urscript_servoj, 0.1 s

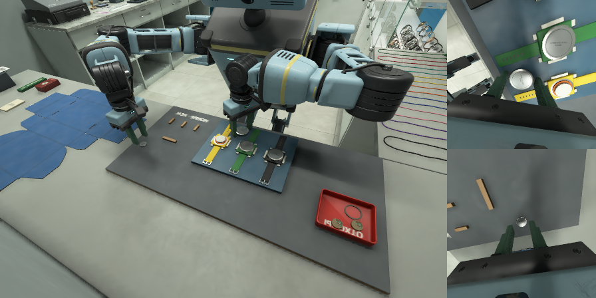R joints 135 43 -98 95 -80 90 -39, 551 -235 49, 0 1 -100, 100 0 0, 32. L joints 132 25 -91 123 -81 88 157, 371 56 36, 0 0 -100, 86 -52 0, 55. Torso joints 324. Base. Camera 869 262 493, -61 -35 -71, -45 89 -5
servoj([2.3625, 0.7480, -1.7068, 1.6525, -1.3997, 1.5732, -0.6790]) # right
rq_move(180) # right
servoj([2.3087, 0.4305, -1.5801, 2.1552, -1.4075, 1.5411, 2.7470]) # left
rq_move(128) # left
set_torso([0.324])
set_base([0.000, 0.000, 0.0000])

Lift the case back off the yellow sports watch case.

servoj([2.3206, 0.4303, -1.5659, 2.1501, -1.3867, 1.5524, 2.7436]) # left
set_base([0.000, 0.000, -0.0001])
